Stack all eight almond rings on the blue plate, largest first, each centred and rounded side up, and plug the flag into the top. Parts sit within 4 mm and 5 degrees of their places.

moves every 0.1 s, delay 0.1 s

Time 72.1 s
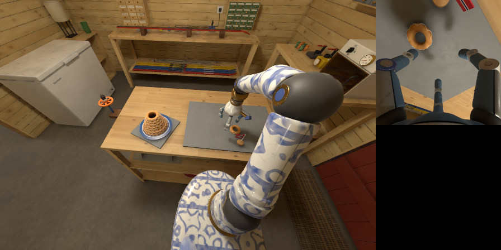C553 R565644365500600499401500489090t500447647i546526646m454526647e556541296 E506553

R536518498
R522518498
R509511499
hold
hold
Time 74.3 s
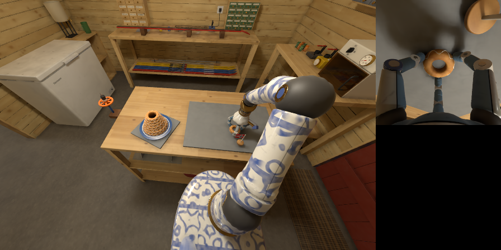C553 R575661364500600500401500489064t500462647i535521647m464520647e562547303 E506553

Rt500504498i494496498m505498498
Rt500506498i491494498m508496498
Ri491494498
Rt500507498i491494498m508495498
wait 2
R500493500
R497485500
R486477501i491493498m508496499
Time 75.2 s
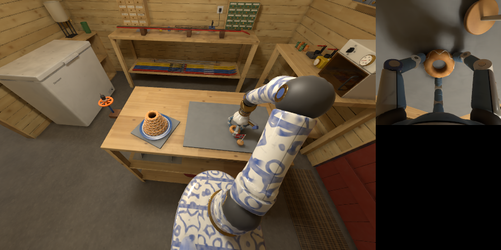C553 R575659364500600500401500489062t500463646i534520646m465520646e561546301 E506553

R472474502
R459476502
R451480502
R448484503
R447486503
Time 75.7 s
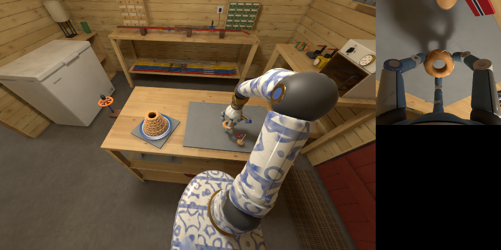C553 R556647365501600500401501489062t500463646i535520646m466520647e551541296 E506553

R446487503
R446487503
R446486503
R447486503
R447487503
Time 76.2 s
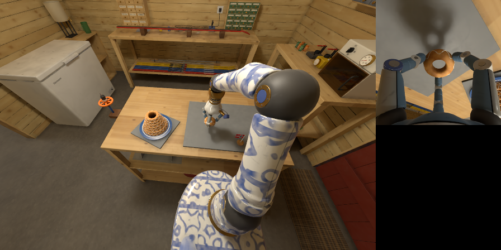C553 R525639367501600500401501490062t500463646i535520646m466520647e542540297 E506553

R447487503
R447487503
R446487503
R447487503
R447487503
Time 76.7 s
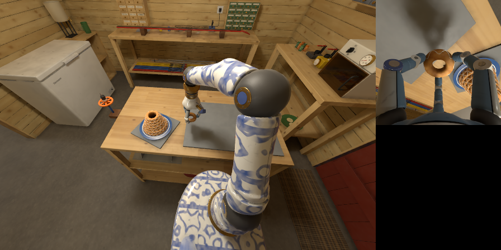C553 R499633368501600500401501489062t500463646i535520646m466520647e532543301 E506553

R447487503
R447487503
R447487503
R447488503
R448490503
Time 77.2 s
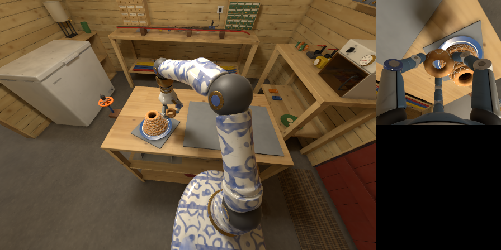C553 R468625370501600500401501489062t500463646i535520646m466520647e519551308 E506553

R450493503500500500500
R460500502
R472506501
R487506501
R496502500
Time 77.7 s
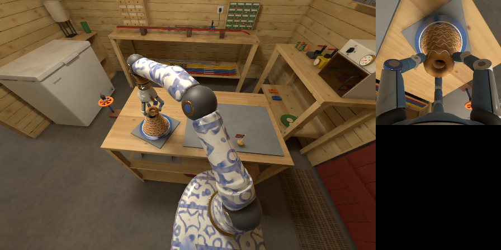C553 R450625371502600500401502490062t500463646i535520646m466520647e506562313 E506553

hold
hold
R500507500500500501500
R500514500
R500515500
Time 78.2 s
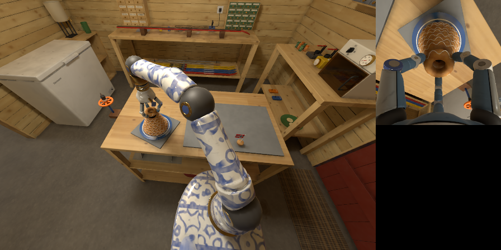C553 R449627371500600500401500489062t500463646i535520646m466520647e506562314 E506553

R501511500
R501506500
Rt500507499i490494498m507495498
hold
hold
